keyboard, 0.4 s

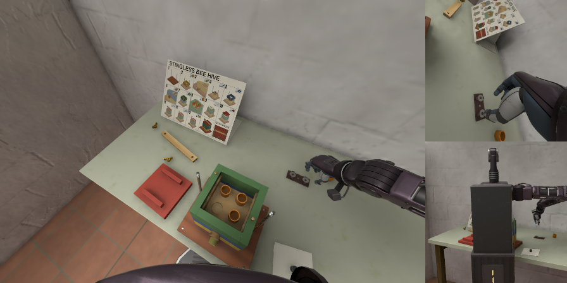R 332 501 240, 12 99 3, -30 1 95, 21, tips 13 16 105, 12 63 105, 6 37 62, -8 34 55, -18 33 50. Base. Camera 648, 0 80 61, 100 0 0

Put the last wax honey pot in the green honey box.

> d56 f28 w19 i1 e16 l4
